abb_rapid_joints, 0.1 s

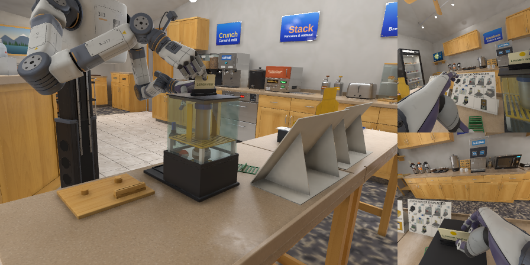R joints 36 34 -30 108 30 -68 78, 640 -149 1155, 29 60 -74, 91 -42 1, 12, tips 15 28 124, 15 66 125, 6 44 77, -10 40 66, -21 39 60. L joints -5 20 -32 120 -42 -41 85, 519 95 1051, 68 -35 -64, -73 -35 -58, 96, tips 15 35 107, 21 -129 107, 4 -129 109, -13 -129 106, -30 -122 87. Torso joints 869. Camera 1012 -919 1174, -42 88 -23, 90 44 4
T_ROB_R: MoveAbsJ [36.1,33.6,-29.9,107.6,30.5,-68.4,77.9], vmax, fine, tool0;
T_ROB_R: g_MoveTo 11.9;
T_ROB_R: Set_thumb [14.8,28.1,124.2];
T_ROB_R: Set_index [15.3,66.0,125.2];
T_ROB_R: Set_middle [6.2,44.0,76.5];
T_ROB_R: Set_ring [-9.7,40.3,65.9];
T_ROB_R: Set_little [-21.0,38.7,60.0];
T_ROB_L: MoveAbsJ [-4.9,19.7,-31.6,120.1,-41.8,-41.5,84.7], vmax, fine, tool0;
T_ROB_L: g_MoveTo 96.0;
T_ROB_L: Set_thumb [15.0,35.0,107.4];
T_ROB_L: Set_index [20.9,-129.5,107.4];
T_ROB_L: Set_middle [4.0,-128.6,109.2];
T_ROB_L: Set_ring [-12.6,-128.8,106.5];
T_ROB_L: Set_little [-29.7,-122.0,87.1];
Set_torso [869.0];

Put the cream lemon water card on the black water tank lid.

T_ROB_R: MoveAbsJ [36.7,36.6,-27.4,110.4,33.8,-70.7,77.4], vmax, fine, tool0;
T_ROB_R: g_MoveTo 11.6;
T_ROB_R: Set_thumb [14.9,27.8,124.1];
T_ROB_R: Set_index [15.1,65.6,125.1];
T_ROB_R: Set_middle [6.2,44.0,75.8];
T_ROB_R: Set_ring [-9.8,40.4,65.4];
T_ROB_R: Set_little [-20.8,38.6,60.0];
T_ROB_L: MoveAbsJ [-6.2,15.0,-30.5,119.1,-43.8,-45.1,85.9], vmax, fine, tool0;
T_ROB_L: Set_thumb [15.0,28.7,111.6];
T_ROB_L: Set_index [20.8,-125.1,109.5];
T_ROB_L: Set_middle [4.1,-126.7,110.3];
T_ROB_L: Set_ring [-12.8,-127.2,108.0];
T_ROB_L: Set_little [-29.3,-121.8,87.0];
